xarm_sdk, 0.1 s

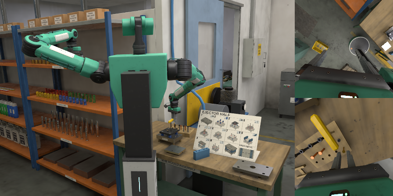R 703 -196 98, 0 0 -100, 68 74 0, 19. L 301 504 642, 0 0 -100, 0 -100 0, 110. Base. Camera -1424 -196 773, 97 11 -22, 10 -99 -4
right.set_servo_cartesian([703.3, -195.6, 97.6, 179.9, -0.1, 137.4])
right.set_gripper_position(144)
left.set_servo_cartesian([300.8, 504.3, 642.4, 179.9, 0.1, 0.0])
left.set_gripper_position(850)
base.move(0.0, 0.0, 0.0)

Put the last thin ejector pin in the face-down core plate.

right.set_servo_cartesian([702.8, -195.7, 95.7, 179.8, 0.0, 137.4])
left.set_servo_cartesian([301.0, 504.3, 642.3, 179.9, 0.1, 0.0])
base.move(0.1, 0.2, 0.0)
